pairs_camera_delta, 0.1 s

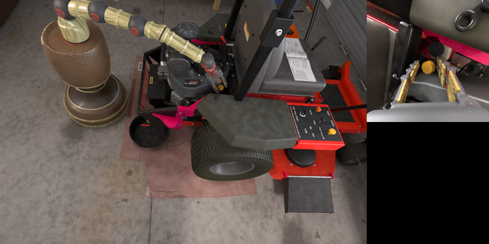R 252 -230 1410, 43 41 80, -82 55 16, 53. Camera 1727, 11 -50 -86

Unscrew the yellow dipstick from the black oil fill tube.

position x=-1 y=+0 z=+0 rotation rx=+0.0 ry=+0.0 rz=+0.1 grip=-25
